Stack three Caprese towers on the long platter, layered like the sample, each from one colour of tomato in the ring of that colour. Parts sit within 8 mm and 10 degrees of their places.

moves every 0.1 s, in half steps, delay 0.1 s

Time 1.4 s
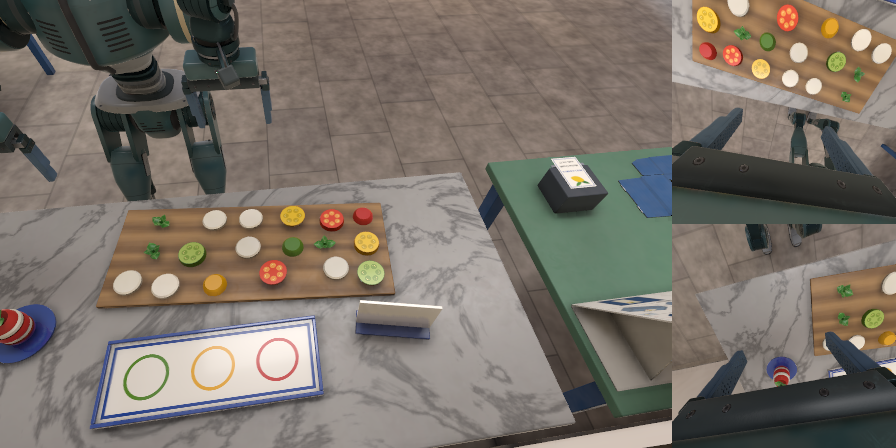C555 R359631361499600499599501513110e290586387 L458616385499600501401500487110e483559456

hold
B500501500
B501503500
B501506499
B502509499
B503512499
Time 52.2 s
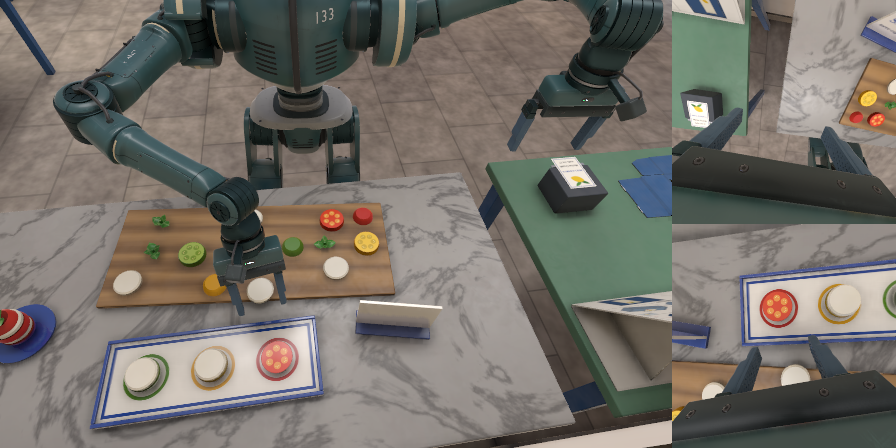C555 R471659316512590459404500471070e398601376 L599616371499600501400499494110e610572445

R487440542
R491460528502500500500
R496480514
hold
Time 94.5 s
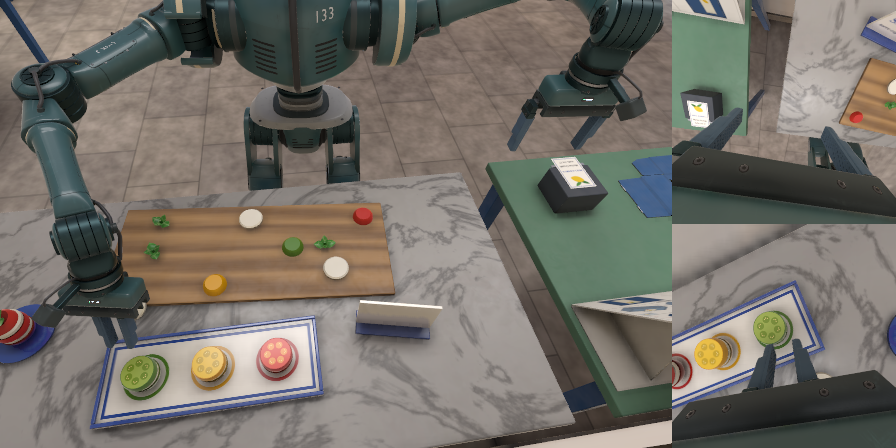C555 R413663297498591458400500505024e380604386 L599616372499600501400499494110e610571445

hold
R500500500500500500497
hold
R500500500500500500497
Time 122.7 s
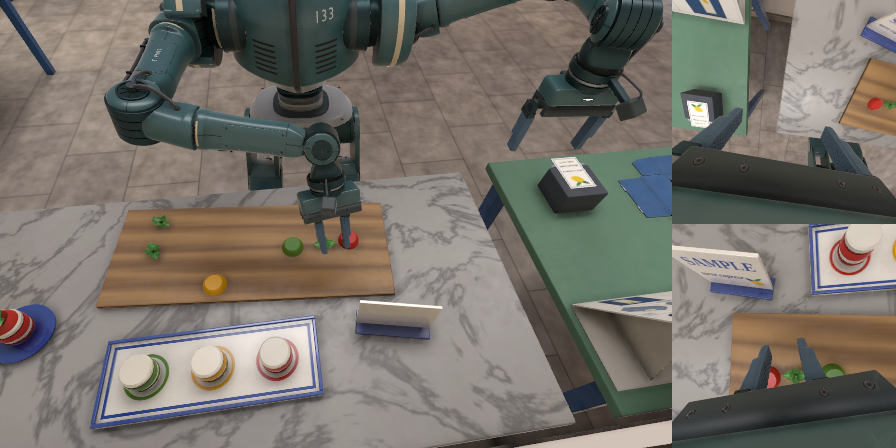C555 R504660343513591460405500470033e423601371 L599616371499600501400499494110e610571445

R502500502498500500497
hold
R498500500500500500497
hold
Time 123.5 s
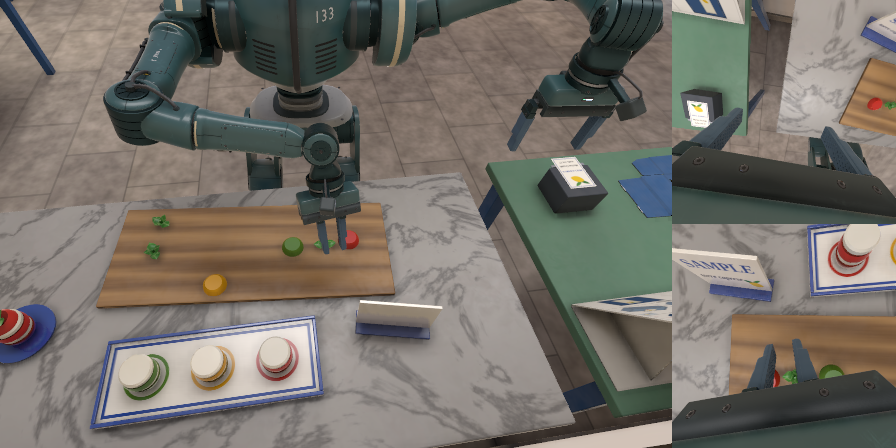C555 R504660343513591459404500471021e423601371 L599616372499600501400499494110e610571445

R500500500500500500497
hold
R500500500500500500497
hold
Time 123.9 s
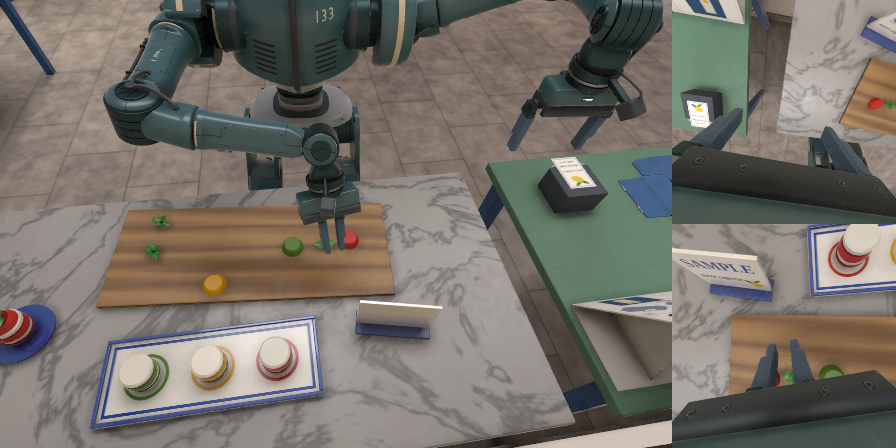C555 R504660343513591460404500470015e423601371 L599616372499600501400499494110e610571445

R500500500500500500497
hold
R500500500500500500497
hold
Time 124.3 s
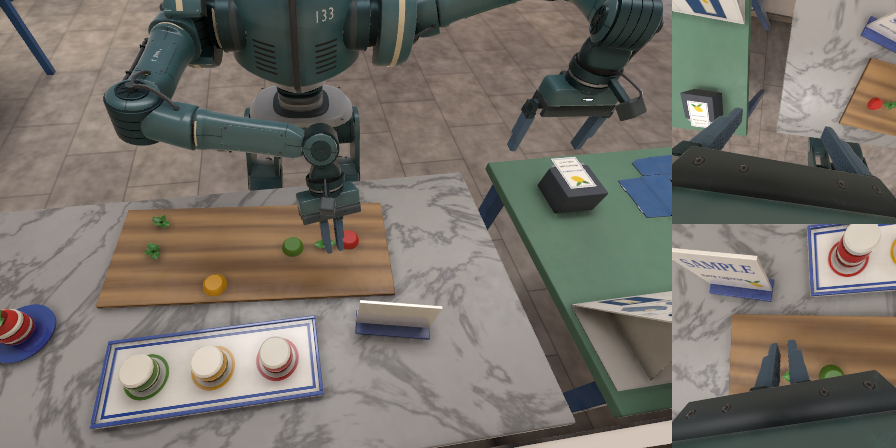C555 R504660343513591460404500470009e423601371 L599616372499600501400499494110e610571445

R500500500500500500540
R502502502500496500540
R504504506500492500540
R508510512500482500540
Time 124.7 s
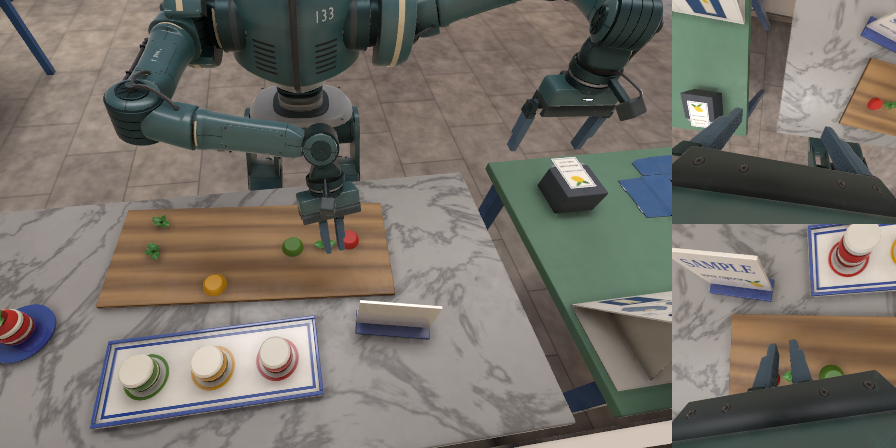C555 R505660344514591460405500468029e423601371 L599616372499600501400499494110e610571445

R511514518500474500534
R513516522500466500500
R515516526500462500500
R515518526500462500500
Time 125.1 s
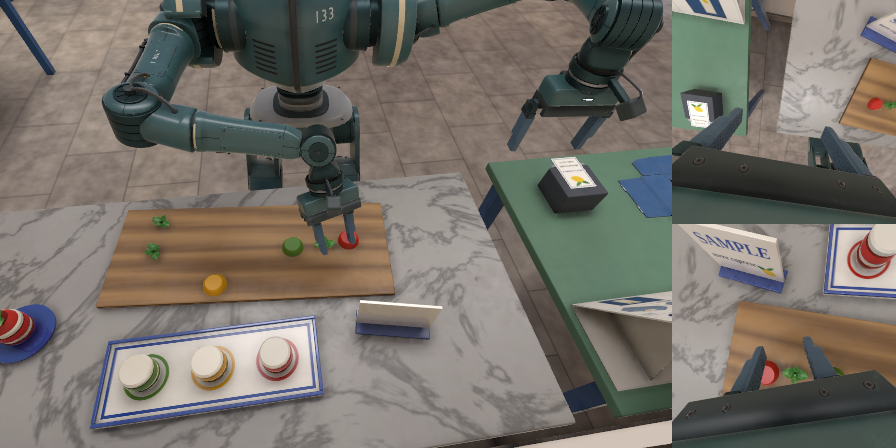C555 R507663347521591463413500450061e421603371 L599616372499600501400499494110e610571445

R515518526500462500500
R515518526500462498500
R515518526500462498500
R515518528500462500500
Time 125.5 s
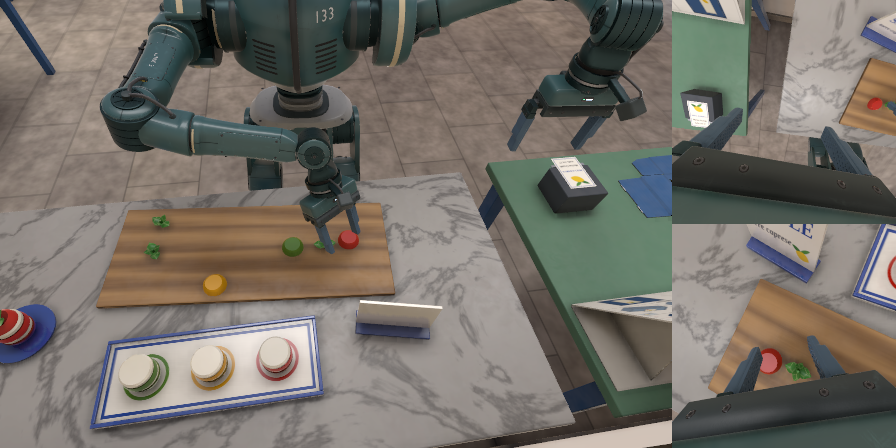C555 R510667353530590470430500429063e419605372 L599616372499600501400499494110e610571445

R515518528500462500500
R515518526500464500500
R513516524500468500500
R509512518500474500500
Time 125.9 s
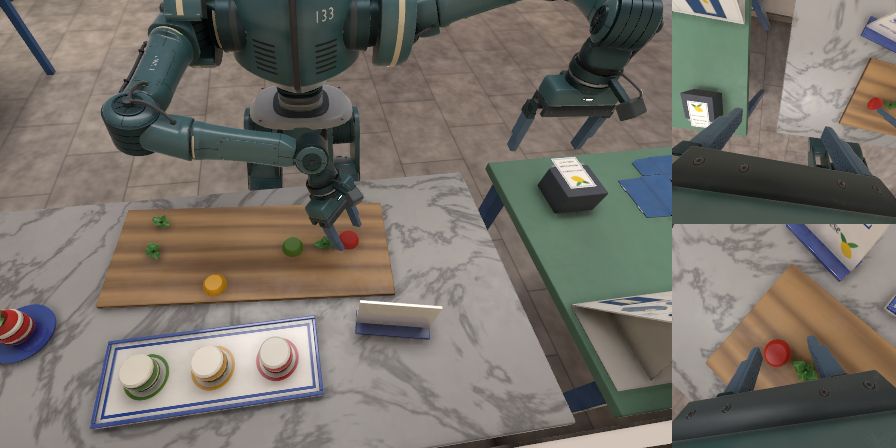C555 R513670358537591479451500413063e419608372 L599616372499600501400499494110e610571445

R506508512500482500500e500500500
R504504506e498498500
Re500498500
hold
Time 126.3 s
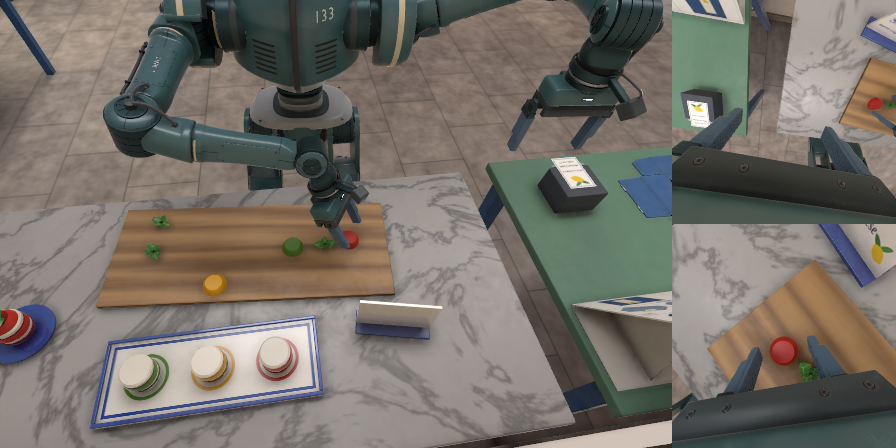C555 R514672361539591483461500408063e420608372 L599616372499600501400499494110e610571445

hold
R500512504
R500522506502498500500
R500524506
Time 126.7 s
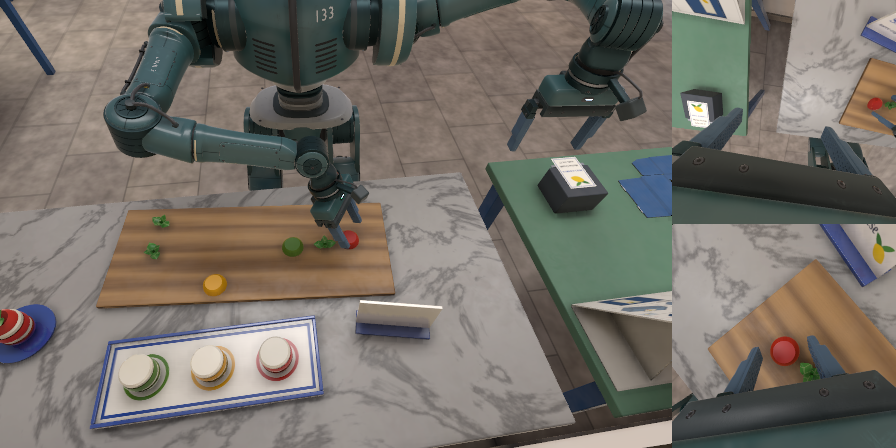C555 R514673361539591483461500408063e420609372 L599616372499600501400499494110e610571445

R500520502
R500512500
hold
hold
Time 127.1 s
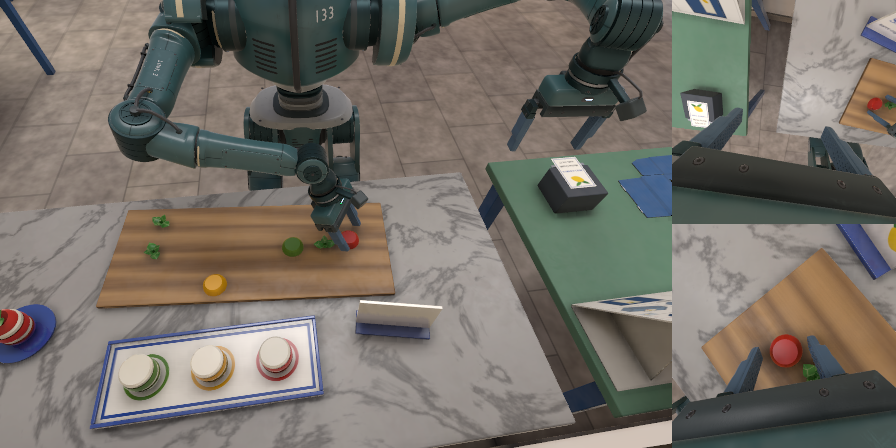C555 R514677362539591484462500408063e420611372 L599616372499600501400499494110e610571445

hold
R500504500498500500500
R502510500
R502512502
R500510500
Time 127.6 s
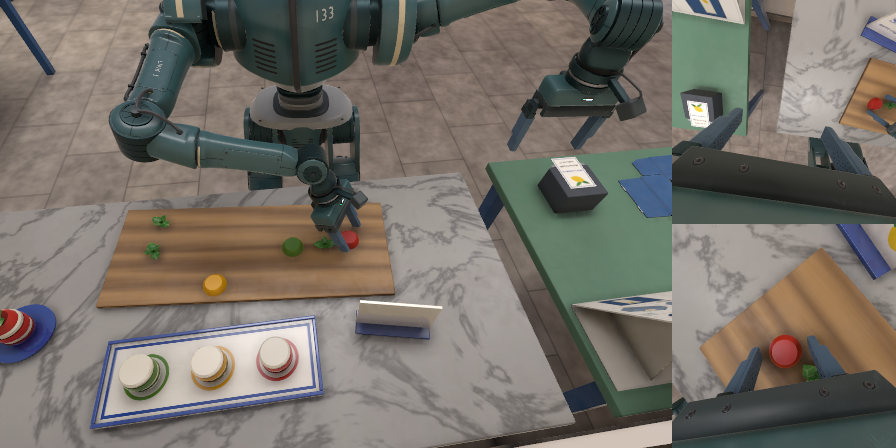C555 R515678362539591484462500408063e420612372 L599616372499600501400499494110e610571445

hold
hold
R500500500500500500480
hold
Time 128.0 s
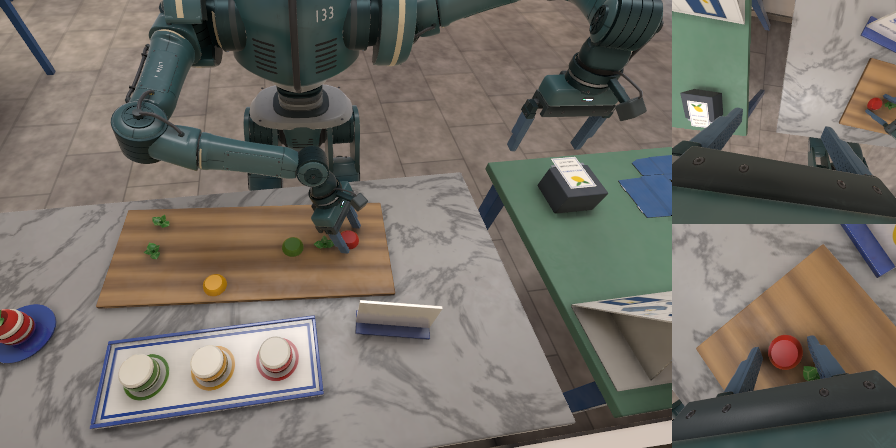C555 R515679362539591484462500408063e420612372 L599616372499600501400499494110e610571445

hold
hold
hold
hold
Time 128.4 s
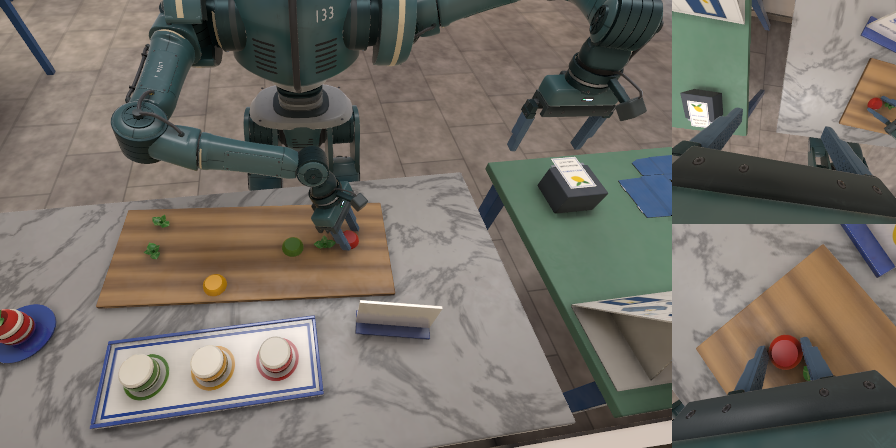C555 R515679362539591484462500408044e420612372 L599616372499600501400499494110e610571445

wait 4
R500486500
R498468496500502500500
R489448476500510500497
R476438451500518500496
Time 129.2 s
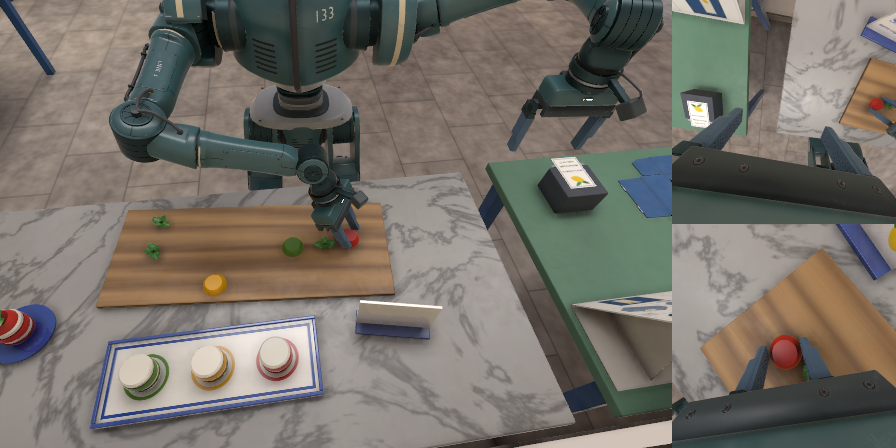C555 R514675361539591483461500408044e419609372 L599616372499600501400499494110e610571445

R460444425500528500509e470466501
R451454408500534500497e472468501
R447466400500536500500
R447474398500536500497
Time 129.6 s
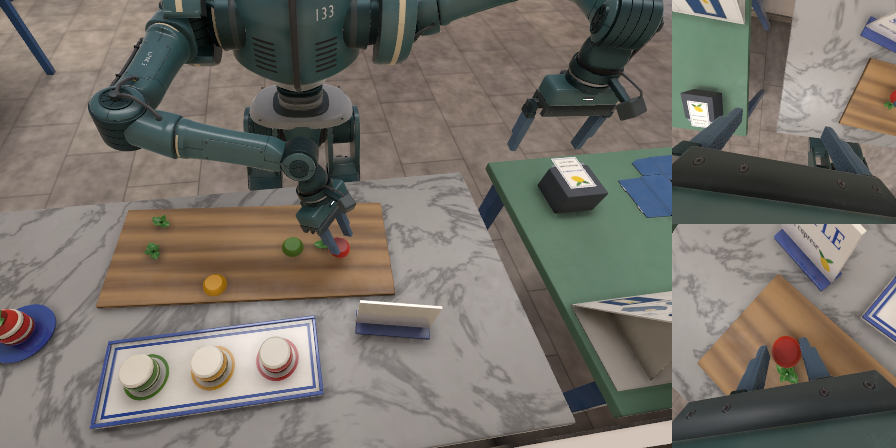C555 R506664345535591475443500418039e413603372 L599617372499600501400499494110e610572445

R453480408500534500500
R472492449500520500497
hold
R500502500498500500497
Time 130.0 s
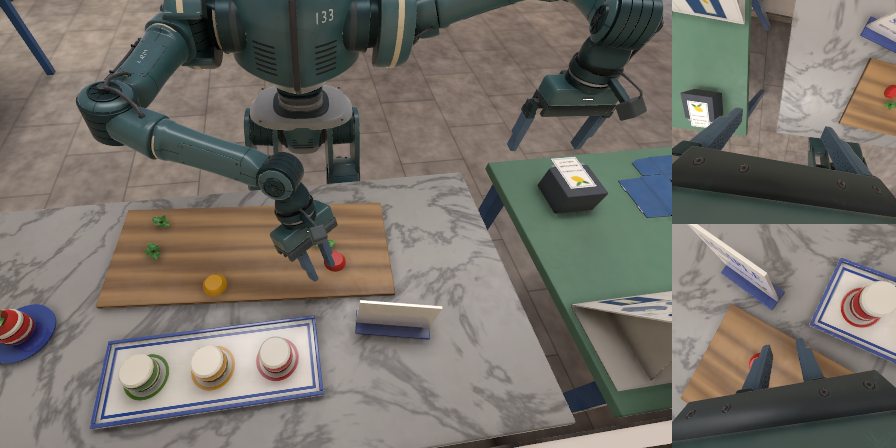C555 R498661331530591470428500430033e412602372 L599616371499600501400499494110e610572445

hold
R500502500500500500497
R500500500
R500500500500500500497
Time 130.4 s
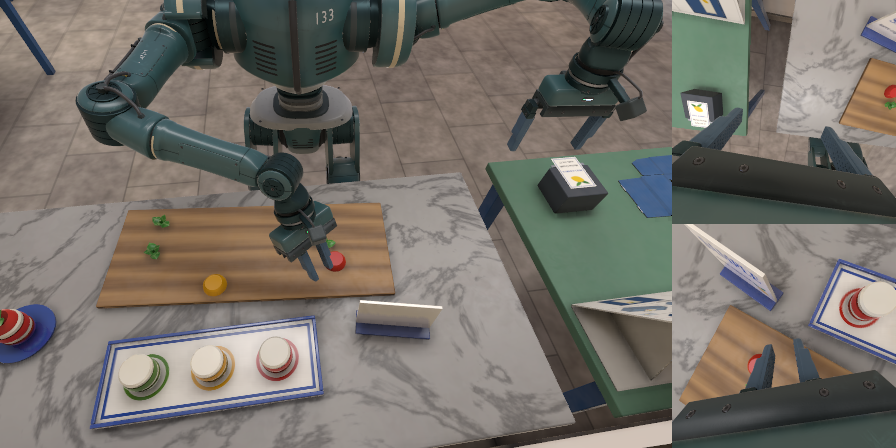C555 R498661331530590470428500430027e412602372 L599616372499600501400499494110e610572445

hold
R500500500500500500497
hold
R502500506500502500540
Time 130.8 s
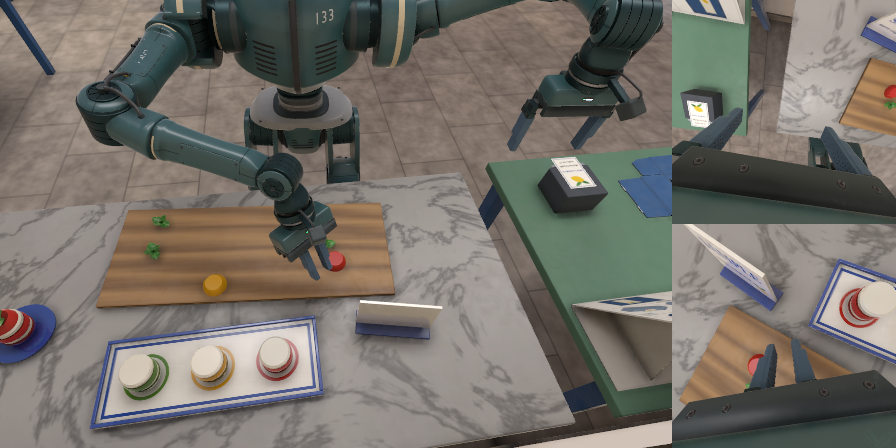C555 R498661331530590469428500430021e412602372 L599616372499600501400499494110e610572445

R508502514500504500540
R517506533500506500539
R528510553500510500500
R534522563500514500500
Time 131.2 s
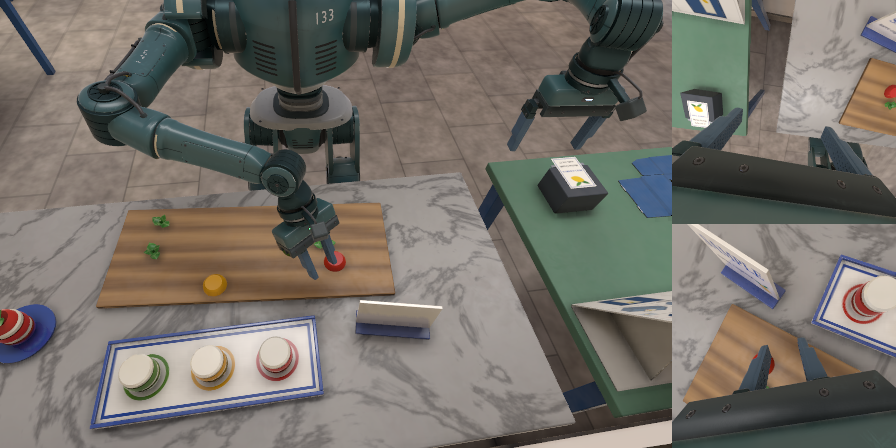C555 R500662335529590468426500433047e414602372 L599616371499600501400499494110e610572445

R530540557500514502500
R521548541502510502500
R509542520
R504526508
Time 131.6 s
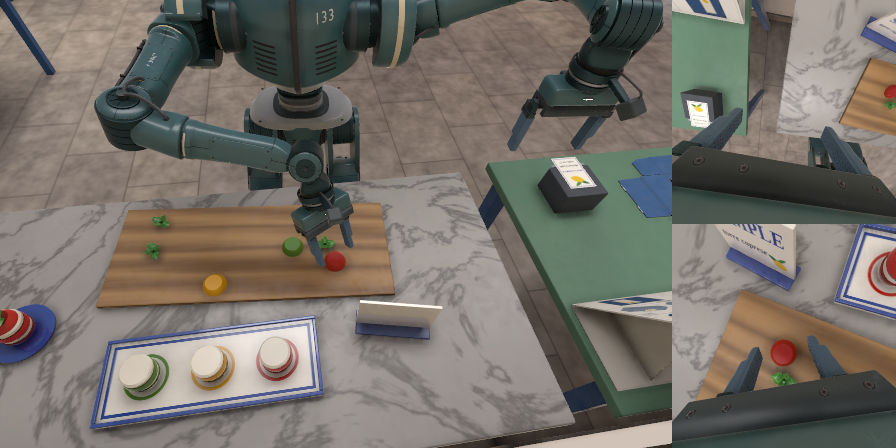C555 R506669345525591466421500439064e419606372 L600616372499600501400499494110e610572445

hold
hold
hold
R500510500
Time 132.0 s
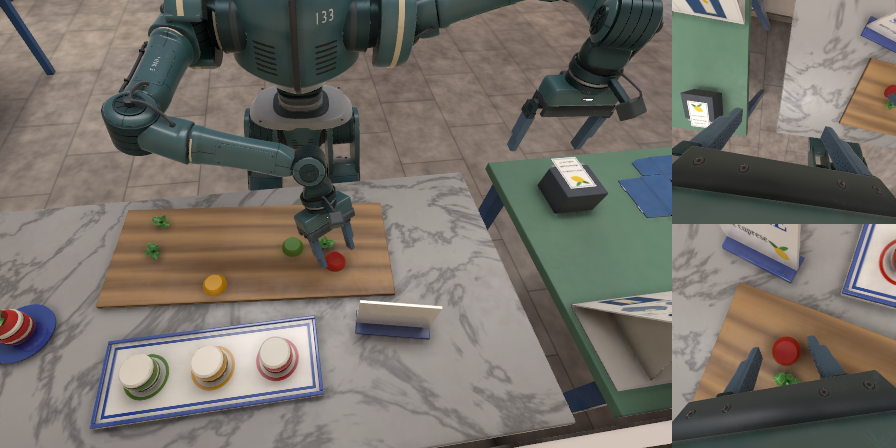C555 R506672346525591467421500439064e419607372 L599616372499600501400499494110e610572445

R500522502498500498500
R500526504
R498520502
R500512500
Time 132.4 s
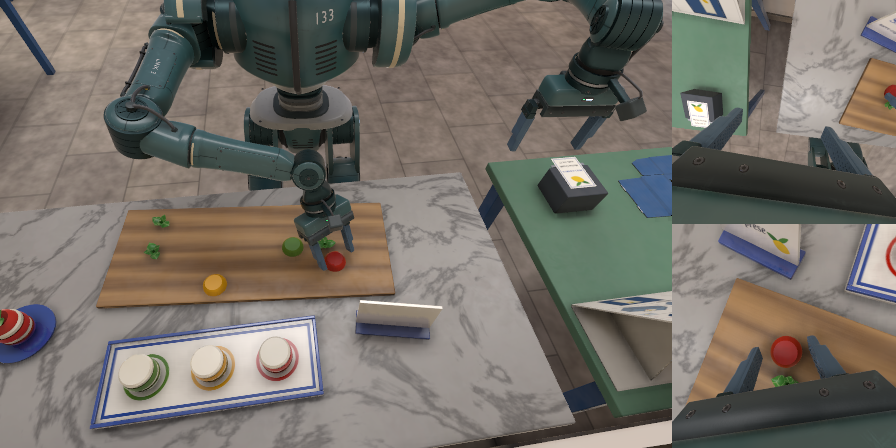C555 R506676347526590466421500439064e419609372 L599616372499600501400499494110e610572445

R500504500
hold
hold
R500506500
R500512500502500502500
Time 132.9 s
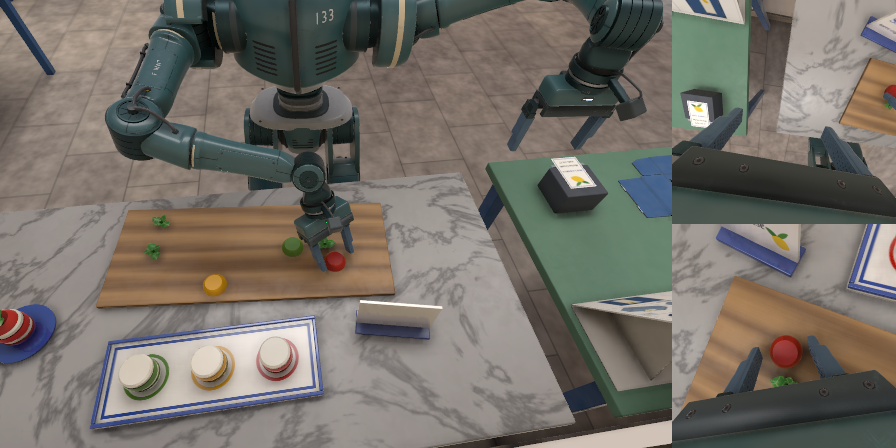C555 R506677347526590466421500439064e419610372 L599616372499600501400499494110e610572445

R500514502
R500510500
R500506500
hold
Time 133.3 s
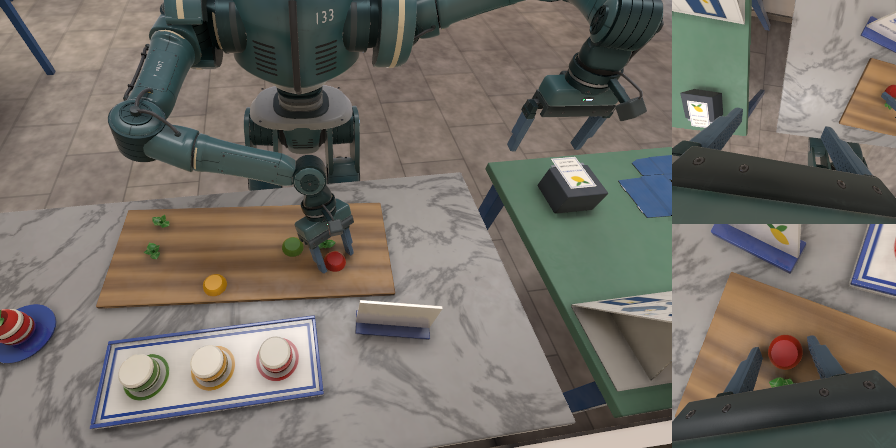C555 R506679347525591467421500439064e420611372 L599616372499600501400499494110e610572445

hold
R500500502500500500480
hold
R500500500
